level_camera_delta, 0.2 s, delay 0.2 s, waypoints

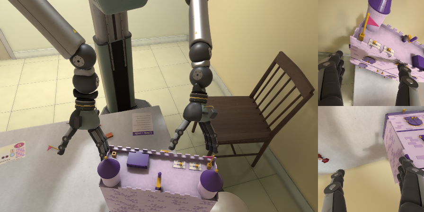R -220 619 354, -6 79 -61, 99 -1 -11, 126, tips 0 -75 145, 23 74 147, 0 74 147, -23 74 147. L 139 605 379, -9 68 -73, -95 -28 -15, 126, tips 0 76 145, 23 -74 147, 0 -74 147, -23 -74 147. Camera 883, 3 73 68, 100 -4 0

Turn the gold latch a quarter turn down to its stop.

R503500500500500500500 L499516498499499500500
